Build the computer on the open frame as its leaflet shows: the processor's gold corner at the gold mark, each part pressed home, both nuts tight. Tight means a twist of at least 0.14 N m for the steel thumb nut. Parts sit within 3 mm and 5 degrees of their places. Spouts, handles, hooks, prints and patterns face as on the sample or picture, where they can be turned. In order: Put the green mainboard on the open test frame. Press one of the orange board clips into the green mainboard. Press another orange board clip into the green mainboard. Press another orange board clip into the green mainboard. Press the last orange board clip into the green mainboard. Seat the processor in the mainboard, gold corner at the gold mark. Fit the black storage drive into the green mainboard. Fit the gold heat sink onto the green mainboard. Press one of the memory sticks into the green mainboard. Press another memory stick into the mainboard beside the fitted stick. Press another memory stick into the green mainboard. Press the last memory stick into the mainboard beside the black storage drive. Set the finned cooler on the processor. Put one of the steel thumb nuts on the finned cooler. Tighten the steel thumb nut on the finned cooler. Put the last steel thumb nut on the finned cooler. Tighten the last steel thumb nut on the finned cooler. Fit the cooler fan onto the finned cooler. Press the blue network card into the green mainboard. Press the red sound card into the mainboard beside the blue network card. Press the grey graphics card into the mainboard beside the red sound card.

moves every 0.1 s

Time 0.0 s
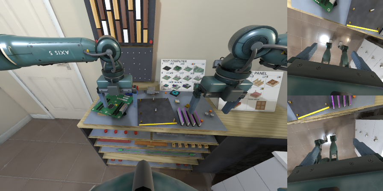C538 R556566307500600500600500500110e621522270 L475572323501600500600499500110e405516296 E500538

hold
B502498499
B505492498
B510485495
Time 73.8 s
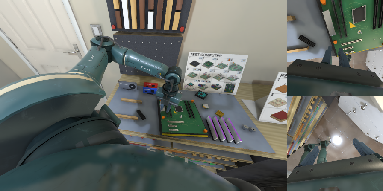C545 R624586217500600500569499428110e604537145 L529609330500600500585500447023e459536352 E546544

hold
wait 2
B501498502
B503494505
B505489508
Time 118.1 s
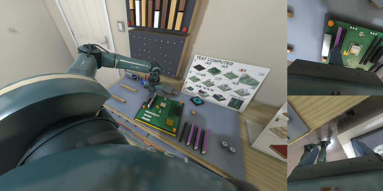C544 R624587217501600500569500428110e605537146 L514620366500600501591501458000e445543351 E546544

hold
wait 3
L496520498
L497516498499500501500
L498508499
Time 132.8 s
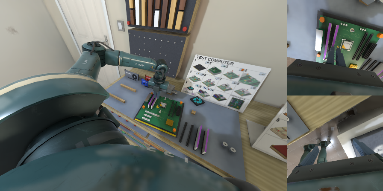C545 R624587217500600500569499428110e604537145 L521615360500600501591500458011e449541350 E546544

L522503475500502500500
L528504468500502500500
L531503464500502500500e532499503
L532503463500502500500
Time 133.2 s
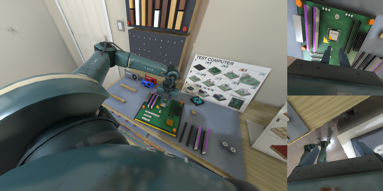C545 R624587217500600500569499428110e604537145 L534616346500600501589500455026e460542352 E546544

L532503463500502500500
L533504462500502500500
L533503463500502500500
L533503463500502500500
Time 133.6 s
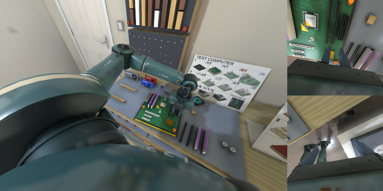C545 R624587217500600500569499428110e604537145 L548617329499600501588501452026e477543350 E546544

L532503463499502499500
L532503463499503499500e539503488
L532503463e540502485
L532503464500502500500e540504482
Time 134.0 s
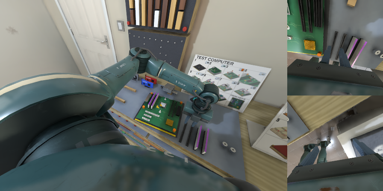C545 R624587217500600500569499428110e604537145 L562619313500600500586500450026e495545345 E546544

L529503468500502500500e535503482
L523503474e527504484
L515501482500501499500
L509501488
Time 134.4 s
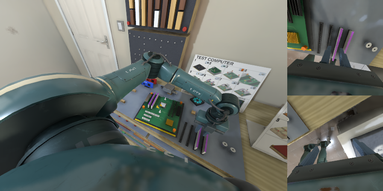C545 R624587217500600500569499428110e604537145 L571620303500600500585500448026e507546338 E546544

L505501495
L502500499
hold
hold
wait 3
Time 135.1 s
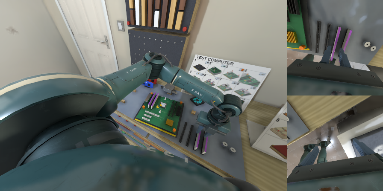C545 R624587217500600500569499428110e604537145 L572620302500600500585500448026e508547337 E546544

L500505500
L499511500
L499517500
L500520500
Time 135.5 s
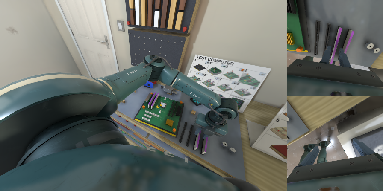C545 R624587217500600500569499428110e604537145 L571625302500600500585500448026e509549337 E546544

L500517500
L500513500
L500507500
L500503500
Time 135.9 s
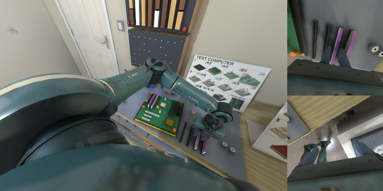C545 R624587217500600500569499428110e604537145 L571630302500600500585500448026e509552336 E546544

hold
L500500500500501500474
hold
L500500500500500500500
hold
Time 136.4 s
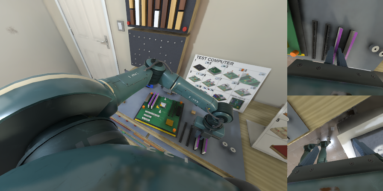C545 R624587217500600500569499428110e604537145 L571630302500600500585500447007e509552336 E546544

hold
hold
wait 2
L500495500
L499489501
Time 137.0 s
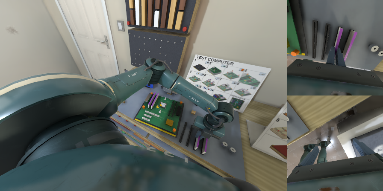C545 R624587217500600500569499428110e604537145 L571628302500600500585500447006e509552336 E546544

L498481504
L495476509500499500500
L489481520500498500500
L483489531500498501500
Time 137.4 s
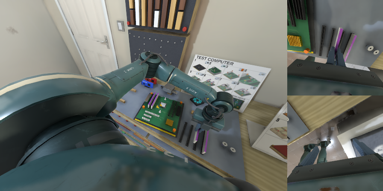C545 R624587217500600500569500428110e604537145 L568620309500600500586500449006e505547340 E546544

L479495538500498501500
L477497543500497500500
L476499545500497500500
L476500545500497500500
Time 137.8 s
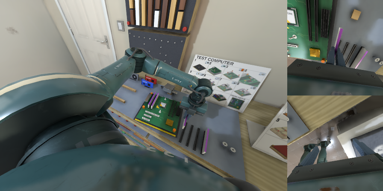C545 R624587217500600500569500428110e604537145 L558619327500600500588500452006e491545347 E546544

L476499545500497500500
L476499544500497500500
L479499538500497500500
L482499533500497501500e480494504
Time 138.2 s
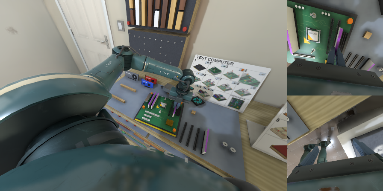C545 R624587217500600500569499428110e604537145 L548618345500600500590500456006e477545350 E546544

Re500500500 L488499523
L493499514
L497500506
hold
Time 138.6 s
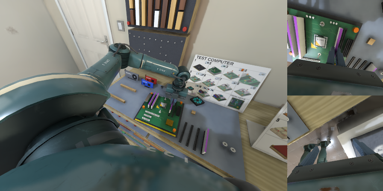C545 R624587217500600500569499428110e604537145 L545619350499600500590500457006e474543351 E546544

hold
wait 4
L500503500
L500507500
L500511500
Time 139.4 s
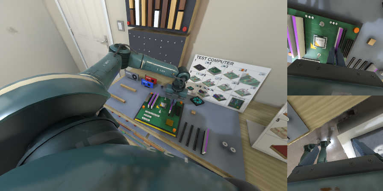C545 R624587217500600500569499428110e604537145 L545620350500600500590500457006e474543351 E546544

L500512500
L500511499
L499511499
L499513499
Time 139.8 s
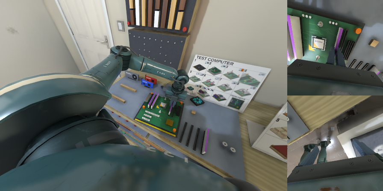C545 R624587217500600500569500428110e604537145 L545623351500600501590500457006e475545351 E546544

L498514499
L498513499
hold
hold
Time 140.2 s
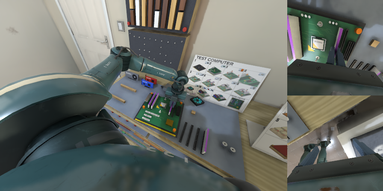C545 R624587217501600500569500428110e605537145 L546624351500600501590500457006e475546351 E546544

L499506499
L500501500500500500510
L501500500500500500507
hold
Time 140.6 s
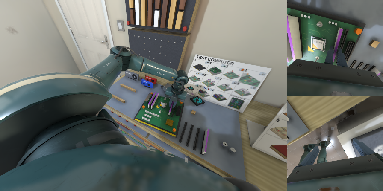C545 R624587217500600500569499428110e604537145 L545624350500600501590500457013e475545351 E546544

hold
hold
hold
L500496500
L500492500
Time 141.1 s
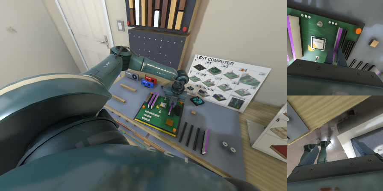C545 R624587217500600500569499428110e604537145 L545623350500600501590500457013e475545351 E546544

L500487500
L499485500
L499487500500499500500
L500492499
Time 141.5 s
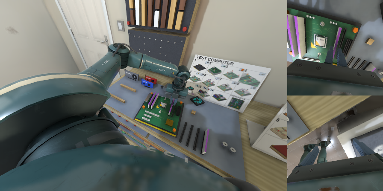C545 R624587217500600500569499428110e604537145 L545617350500600501591500458013e474543351 E546544

L500497499
L500499500
hold
L500500500500500500487
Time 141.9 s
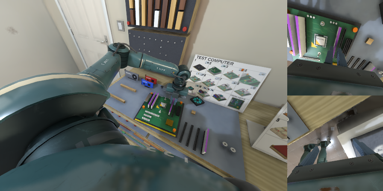C545 R624587217500600500569499428110e604537145 L545617350500600501591500458011e474542351 E546544

hold
hold
hold
L500501500
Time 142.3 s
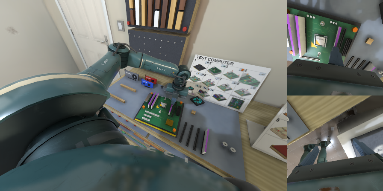C545 R624587217500600500569499428110e604537145 L545617350500600501591500458000e474542351 E546544

L500503500
L500507500
L499509500
L498510500
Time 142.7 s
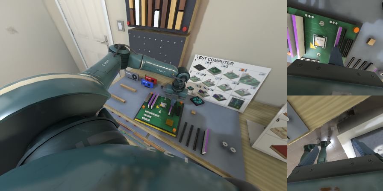C545 R624587217500600500569499428110e604537145 L545619350500600501591500458000e474543351 E546544

L499510500500500501500
L498512499
L498513499
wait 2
L497516499499500501500
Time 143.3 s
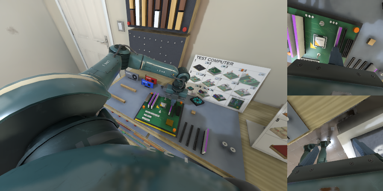C545 R624587217501600500569500428110e605537145 L545620350500600501591500458000e474544351 E546544

L497519499
L497521499
L496524498499500502500
hold
hold
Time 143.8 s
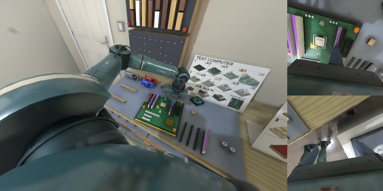C545 R624587217501600500569500428110e605537145 L546620351500600501591500458000e475544352 E546544

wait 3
L496521499
L497516499
L498508499499500501500
L499499500500500500500
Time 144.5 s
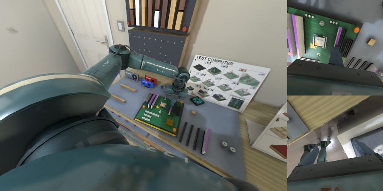C545 R624587217500600500569500428110e604537145 L545619350500600501591501458000e474544351 E546544

L500494500
L501491501
L501494500
hold
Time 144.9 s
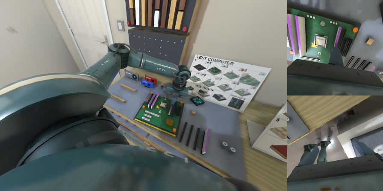C545 R624586217500600500569499428110e604537145 L545617350500600501591501458000e474543351 E546544

hold
hold
L501496499
L503493496500500500526
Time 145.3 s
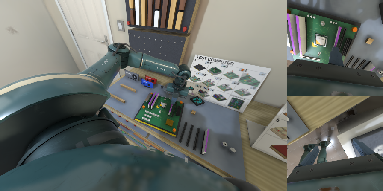C545 R624587217500600500569499428110e604537145 L546616350500600501591501458000e474542351 E546544

L508494488500501500500
L513499479
L520502469500502500500
L525504462500503500500
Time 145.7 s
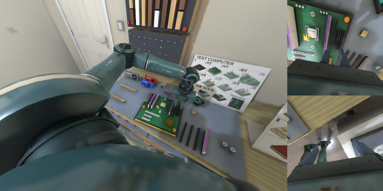C545 R624587217500600500569499428110e604537145 L552615339500600501590500456026e480542350 E546544

L527505457500503500500
L528505456500503500500
L528505457500503500500
L528505456500503499500
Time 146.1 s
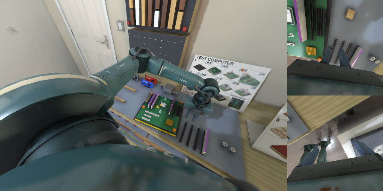C545 R624587217500600500569499428110e604537145 L565617320500600501588501452026e495545345 E546544

L528504456500503499500
L528504458500503500500e535502479
L525504461
L521503467500502500500
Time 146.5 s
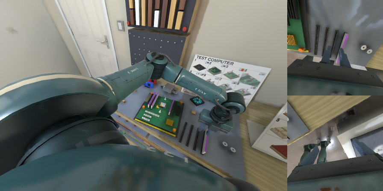C545 R624587217500600500569499428110e604537145 L576619303500600501586501449026e510546336 E546544

L514502477
L509501487499501499500
L504501494
hold
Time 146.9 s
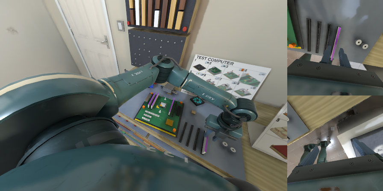C545 R624587217500600500569499428110e604537145 L579620298500600500585500447026e515547331 E546544

hold
hold
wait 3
L500506500
L500512500
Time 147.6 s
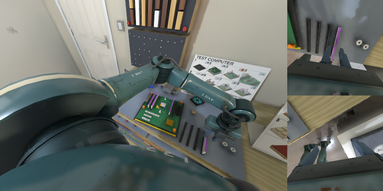C545 R624587217500600500569499428110e604537145 L579621298500600500585500447026e515548331 E546544

L500517500
L500519500
L500517500
L500513500
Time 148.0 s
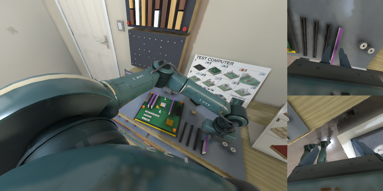C545 R624587217500600500569499428110e604537145 L579629298500600500585500447026e516552330 E546544

L500507500
hold
hold
L500500500500500500474
hold
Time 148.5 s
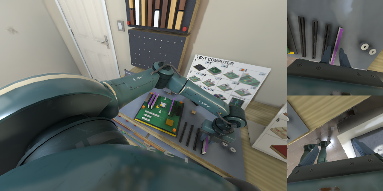C545 R624587217500600500569499428110e604537145 L579630298500600500585500447024e516553330 E546544

hold
hold
hold
hold
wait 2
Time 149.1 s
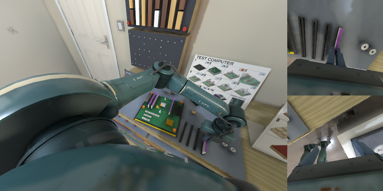C545 R624587217500600500569499428110e604537145 L579630298500600500585500447006e516553330 E546544

L500495500
L500489500
L498481504
L495476509
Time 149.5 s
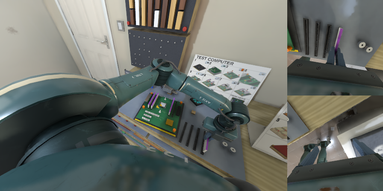C545 R624587217500600500569500428110e604537145 L579624299501600500585500447006e515550331 E546544

L489479519500499500500
L483485530500498501500
L478491538500497501500
L476494542500497500500
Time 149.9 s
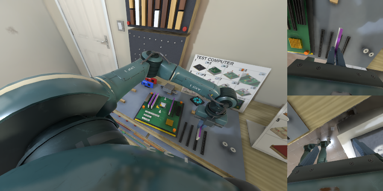C545 R624587217500600500569500428110e604537145 L571618312500600500587500450006e506546339 E546544

L475495543500497500500
L475495544500497500500
L475495544500497501500
L475495544500497501500
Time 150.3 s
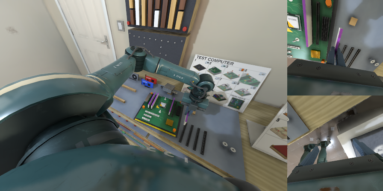C545 R624587217500600500569500428110e604537145 L560616331500600500589500454006e491544347 E546544

L477495542500497500500
L479496538e475494507
L483500529501498500500
L488506521
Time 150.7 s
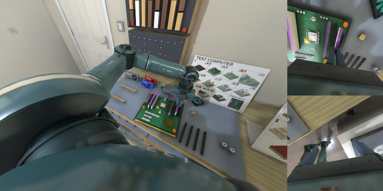C545 R624588217500600500569499428110e604537145 L551616346500600501590500457006e480543350 E546544

L493510512
L498510505
hold
L500502499
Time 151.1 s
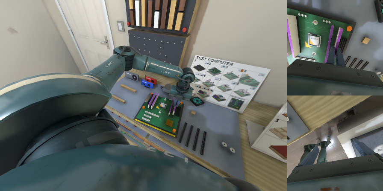C545 R624588217500600500569499428110e604537145 L550619348500600501590500457006e479545350 E546544

hold
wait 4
L500504500
L500508500
L500511500
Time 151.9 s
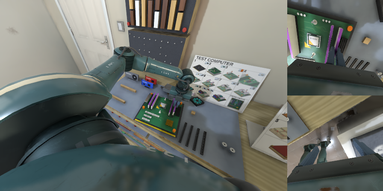C545 R624588217500600500569499428110e604537145 L550621348500600501590501457006e479546350 E546544

L500511500
L500511500
L499511500
L498513499499500501500
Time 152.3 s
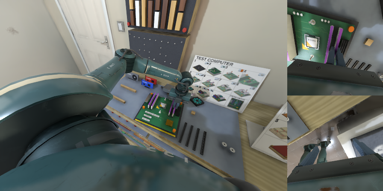C545 R624588217500600500569500428110e604537145 L550625348500600501590500457006e480548350 E546544

L498514499
L498513499
hold
hold
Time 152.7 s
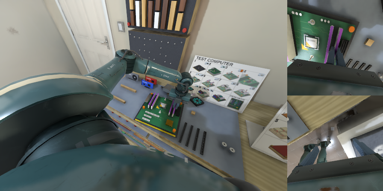C545 R624588217501600500569500428110e605537145 L551625349500600500590500457006e480548350 E546544

L499507499
L500502500500500500510
L500500500500500500507
hold
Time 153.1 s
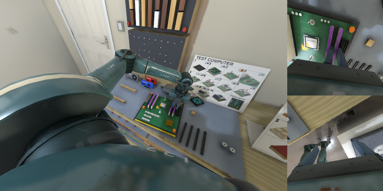C545 R624588217500600500569499428110e604537144 L550625348500600500590500457013e479548350 E546544

hold
hold
hold
L500497500
L500492500
